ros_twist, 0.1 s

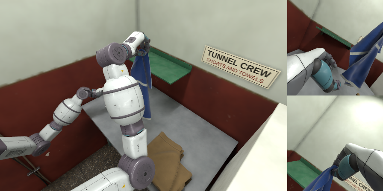R 884 -4 621, 70 10 -71, 70 10 71, 0, tips 21 46 154, 28 68 156, 6 65 154. L 823 171 228, 27 -87 -40, -96 -21 -18, 49, tips 21 -23 153, 30 -93 154, 6 -93 154. Base. Camera 364 -480 952, 55 50 -67, 68 -74 0

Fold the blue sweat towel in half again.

right_twist: {linear: {x: 0.000, y: 0.000, z: 0.000}, angular: {x: 0.00, y: 0.00, z: 0.00}}
right_gripper: {position: 0.000}
right_thumb: {thumb_x: 0.000, thumb_y: 0.000, thumb_z: 0.000}
right_index: {index_x: 0.000, index_y: 0.000, index_z: 0.000}
right_middle: {middle_x: 0.000, middle_y: 0.000, middle_z: 0.000}
left_twist: {linear: {x: 0.050, y: -0.017, z: -0.019}, angular: {x: -0.50, y: 0.15, z: -0.12}}
left_gripper: {position: 0.049}
left_thumb: {thumb_x: 0.000, thumb_y: 0.000, thumb_z: 0.000}
left_index: {index_x: 0.000, index_y: 0.000, index_z: 0.000}
left_middle: {middle_x: 0.000, middle_y: 0.000, middle_z: 0.000}
cmd_vel: {linear: {x: 0.000, y: 0.000}, angular: {z: 0.00}}
